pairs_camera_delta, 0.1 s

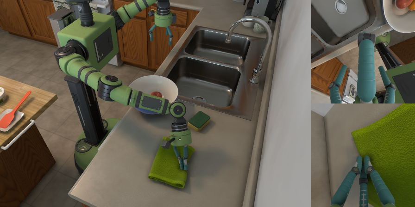R 115 250 952, 14 99 4, -97 13 21, 8. L 37 -328 1239, 1 71 70, -40 64 -65, 102. Camera 873, -1 -71 -70

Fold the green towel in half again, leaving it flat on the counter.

R: position x=+0 y=+0 z=+2 rotation rx=+0.5 ry=+0.0 rz=+0.1 grip=-1 | L: position x=+0 y=+0 z=+0
